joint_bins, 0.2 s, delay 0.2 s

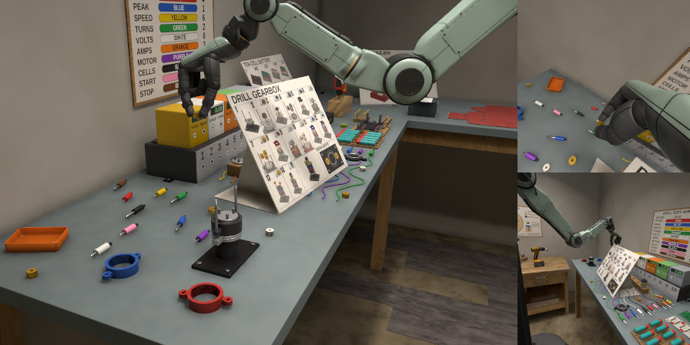R joints -48 37 85 0 -83 20, 538 562 240, -11 18 -98, 84 54 1, 2, tips 20 40 149, 22 71 151, 8 53 82, -13 50 73. Torso joints 719. Base. Camera -332 1034 443, 76 -56 -34, -59 -81 1

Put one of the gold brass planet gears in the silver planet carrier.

111 123 132 116 126 144 0 128 128 128 128 128 128 128 128 128 128 128 128 128 128 128 128
